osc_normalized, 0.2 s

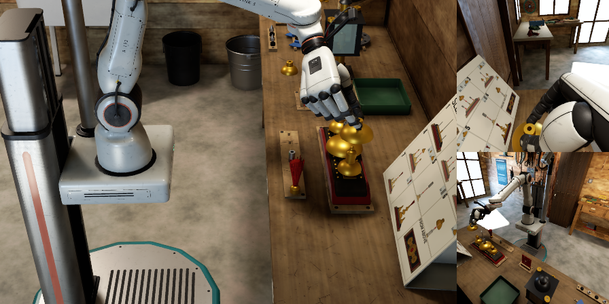R 656 -156 239, 56 -21 -80, -33 -94 1, 8, tips 21 45 177, 23 84 178, 9 64 89, -14 61 79, -31 59 72. Base. Camera 326 -1452 1040, 1 82 -57, 100 -2 -1

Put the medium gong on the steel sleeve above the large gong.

[0.011, 0.218, 0.170, 0.004, -0.008, 0.095, 1.00, 0.000, 0.000, 0.000, 0.000, 0.000, 0.000, 0.000, 0.000, 0.000, 0.000, 0.000, 0.000, 0.000, 0.000, 0.000, 0.000, 0.000, 0.000]
